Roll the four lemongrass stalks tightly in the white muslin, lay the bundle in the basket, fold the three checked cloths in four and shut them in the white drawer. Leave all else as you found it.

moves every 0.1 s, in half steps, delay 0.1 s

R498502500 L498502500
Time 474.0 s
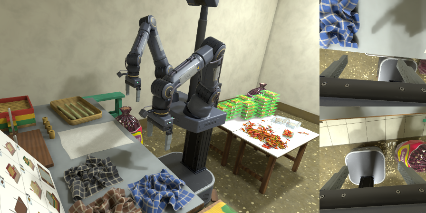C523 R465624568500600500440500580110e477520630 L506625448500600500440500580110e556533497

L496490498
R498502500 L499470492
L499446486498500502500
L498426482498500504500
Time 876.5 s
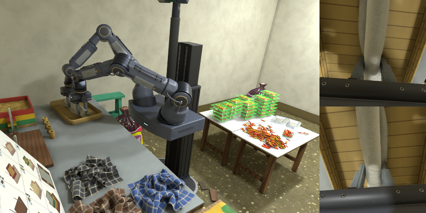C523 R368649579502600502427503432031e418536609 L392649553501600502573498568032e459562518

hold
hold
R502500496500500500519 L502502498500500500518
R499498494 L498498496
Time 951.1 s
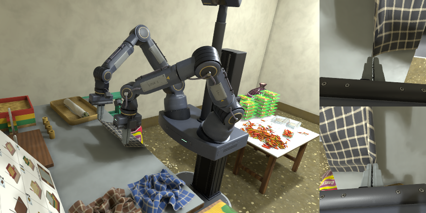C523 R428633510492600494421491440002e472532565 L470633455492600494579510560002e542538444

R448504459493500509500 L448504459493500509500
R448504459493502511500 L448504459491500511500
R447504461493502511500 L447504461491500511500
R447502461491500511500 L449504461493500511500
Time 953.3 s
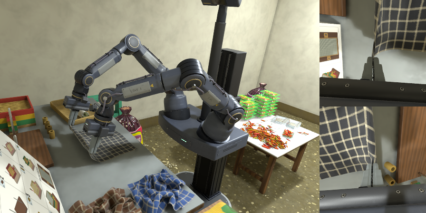C523 R401631489474594480425467443002e463542555 L442631434474595480575533557002e531548444

R541472530507500491500 L540472528505500492500
R541478532507500493500 L541478530507500493500
R543482532505500492500 L545482532507500493500
R543484532505500492500 L545486532505500492500
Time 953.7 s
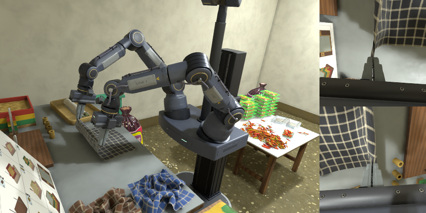C523 R408626494479596484423474442002e468536559 L449626440479596484577527558002e536543444

R545490534505500494500 L545490532
R545496534 L545494532502500496500
R545502532 L545500532
R545506532 L545506532
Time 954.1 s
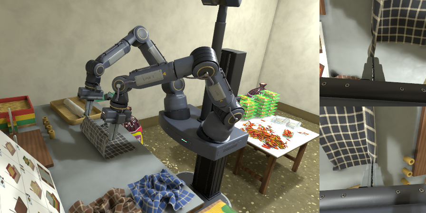C523 R418624502483598487422478441002e473532564 L459623447483598487578521559002e542538445

R543510532 L543512532
R541514532 L541516530
R539520530 L540520528
R536522525 L538522526
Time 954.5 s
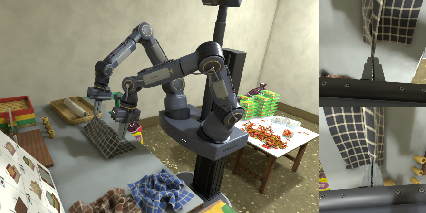C523 R426626509483598487422478441002e478528569 L468626454484598487578521559002e546533447

R526518519 L528518519
R517512514 L519512512
R509506507
L504500502
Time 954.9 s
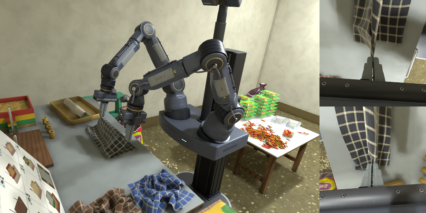C523 R432630513483598487422479441002e480526571 L474630458484598487578521559002e548532448

hold
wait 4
R494492497 L494494497
R483484492 L485486493
R471478485 L475478490
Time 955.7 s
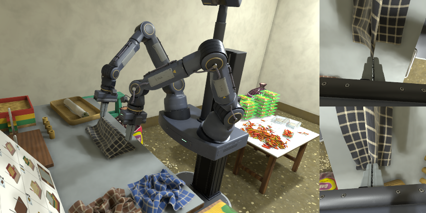C523 R432630513483598487422479441002e480526571 L473630458484598487578521559002e548532448

R465476483 L467474487
R461474482 L465472487
R459472482 L463474487
R462476480 L465482487
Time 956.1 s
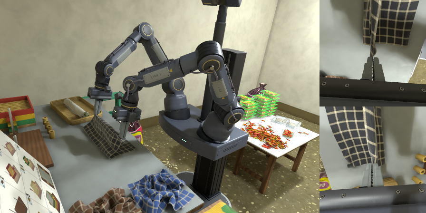C523 R425625509483598487422479441002e477528570 L467625455484598488578520559002e545533448

R460480480 L463490485
R462492478 L463502485
R462502478 L465510485
R462514478 L478516494
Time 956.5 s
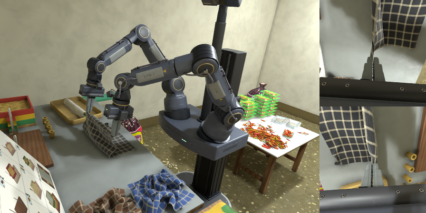C523 R416622505483598487422479441002e473531566 L459623452484598488578520559002e541537448

R467518483 L498514504e491512493
R482518494 L514512517500500502500
R498516504 L528514525
R516514518 L535512531
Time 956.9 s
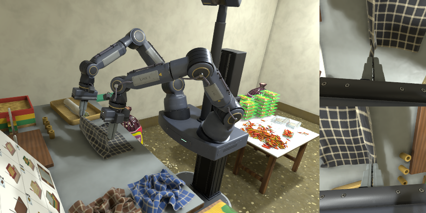C523 R409626502483598487422479441002e468536562 L457626453484598487578521559002e538539447

R530514527 L537512532
R537512534 L537514532
R539512536 L535514529
R539514534 L536518527
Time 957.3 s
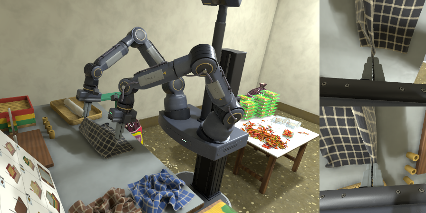C523 R414629507483598487422478441002e470533565 L463629459483598487578521559002e541536449

R537518532 L534522527
R534524527 L532528525498500502500
R532530525500502502500 L528530523
R530534523498502504500 L528532523498500502500
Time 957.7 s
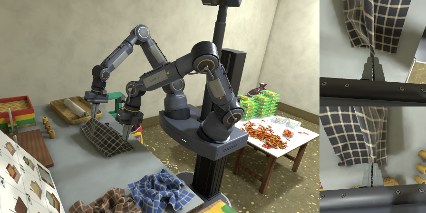C523 R421633513483598487422478441002e474531569 L470634465483598487578522559002e542534451

R530536523 L528534521498500504500
R528536523498500502500 L526532522
R528536521498500504500 L526532520498500504500
R528536519498500504500 L526532520498500504500
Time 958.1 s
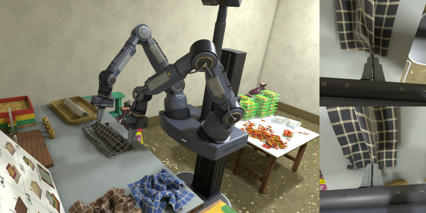C523 R427641518481597485422476442002e475530570 L475641469481597485577524558002e541533454

R525532516498500504500 L525530516498500504500
R519526514498500504500 L517522514
R513516509 L513514509498500502500
R508506503 L508506505
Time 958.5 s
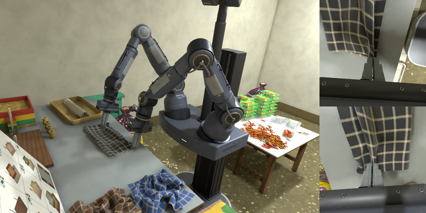C523 R432648521478596484423473442002e475530569 L480647473478596484577527558002e539533458

L504502500
hold
hold
R502500500502500498522 L502500500502500498522
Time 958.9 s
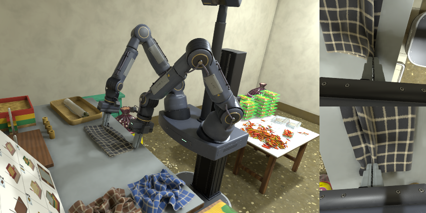C523 R432649522478596483423473442002e475530569 L480649474478596483577528558002e538533459

R502502500503500494500 L502502500505500494500
R504504500503500494500 L504504500
R504502502 L506502503
R509500507 L509500507
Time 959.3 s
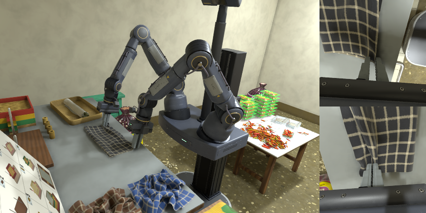C523 R432649522481597485423476442007e474531569 L481649474481597485577524559019e538534457

R513498509 L513498509
R517496512 L517498512
R519496512 L519496512
R519494514 L519494512
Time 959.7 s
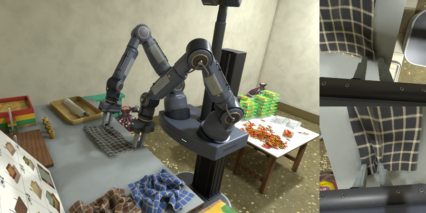C523 R435649524481597485423476442024e475530570 L483649476481597485577524558024e538533459

R517490512 L517490512
R515482509 L513482509
R510472505 L511472507
R504462502 L504462500
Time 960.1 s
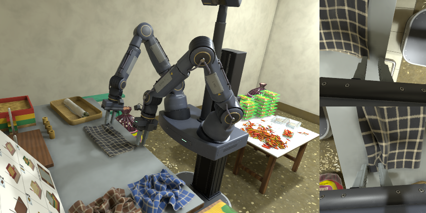C523 R438647526481597485423476442024e478528572 L486647478481597485577525558024e541531460

R498458498 L498458496
R498470496 L498470496
hold
hold
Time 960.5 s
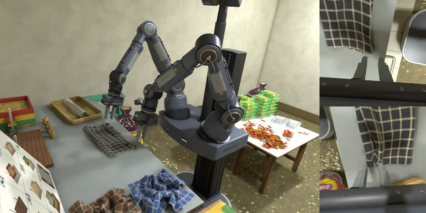C523 R438640526481597485423476442024e482525576 L486640478481597485577524558024e546528459

hold
R507488491502508498512 L505490492502500498510
R512476479504516496500 L510480483504500496500
R519464466505524492500 L517468471505500494500
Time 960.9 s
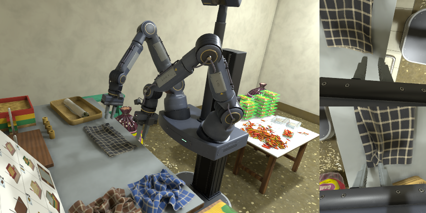C523 R438639524482597487420477444024e482525575 L486639477482597486578523559024e546528458

R526460458505532488500 L521460464505500494500
R526464452505534488500 L522458462505500492500
R526474452505536490500 L524462460505500492500
R524486456503536492500 L526468458505500492500
